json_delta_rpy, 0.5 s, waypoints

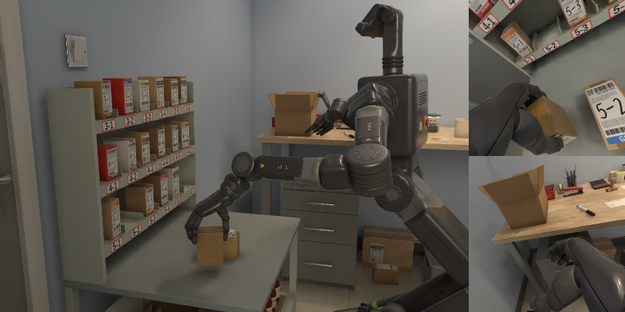R 448 -420 962, 77 0 -64, 0 -100 0, 75, tips 15 2 124, 21 92 125, 4 92 125, -13 92 122, -27 90 109. L 348 577 799, 1 -1 -100, -84 -55 0, 65, tips 16 -6 125, 21 -86 126, 4 -86 125, -13 -86 122, -27 -83 109. Base. Camera -278 1477 1237, 51 -84 -19, -86 -52 -1

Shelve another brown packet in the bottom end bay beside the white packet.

{"right": {"position": {"x": 0.1, "y": 0.0, "z": 0.0}, "grip": 0.79, "thumb": {"thumb_x": 0.0, "thumb_y": 0.1, "thumb_z": 0.0}, "index": {"index_x": -0.1, "index_y": 0.3, "index_z": -0.1}, "middle": {"middle_x": 0.1, "middle_y": 0.4, "middle_z": -0.1}, "ring": {"ring_x": 0.0, "ring_y": 0.2, "ring_z": 0.0}, "little": {"little_x": -0.8, "little_y": 3.4, "little_z": -1.4}}, "left": {"position": {"x": -3.5, "y": 2.6, "z": 1.4}, "rotation": {"roll": 0.4, "pitch": 0.1, "yaw": 3.7}, "grip": 0.52, "thumb": {"thumb_x": -0.4, "thumb_y": -13.6, "thumb_z": -0.3}, "index": {"index_x": 0.0, "index_y": 7.6, "index_z": -0.1}, "middle": {"middle_x": 0.1, "middle_y": 5.1, "middle_z": -0.4}, "ring": {"ring_x": 0.1, "ring_y": 2.1, "ring_z": -0.1}, "little": {"little_x": -0.1, "little_y": 0.2, "little_z": 0.1}}}
